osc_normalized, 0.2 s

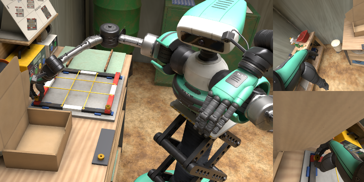R 603 -455 922, 0 -1 -100, 44 -90 1, 18, tips 14 30 124, 24 64 126, 6 63 125, -10 43 56, -22 42 51. L 412 323 1268, 0 0 -100, -100 0 0, 96, tips 15 12 123, 21 -106 124, 4 -106 125, -13 -107 122, -28 -104 102. Base. Camera 933 633 1701, -54 -64 -55, -80 59 9

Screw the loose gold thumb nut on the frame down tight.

[0.002, 0.001, 0.002, 0.011, 0.003, 0.057, 0.58, -0.004, -0.017, 0.001, 0.000, 0.013, 0.002, -0.001, 0.008, 0.001, 0.000, 0.000, 0.000, 0.000, 0.000, 0.000, 0.000, 0.000, 0.000, 0.000, 0.000, 0.000, -1.00, 0.000, 0.000, 0.000, 0.000, 0.000, 0.000, 0.000, 0.000, 0.000, 0.000, 0.000, 0.000, 0.000, 0.000, 0.000, 0.000, 0.000, 0.000]
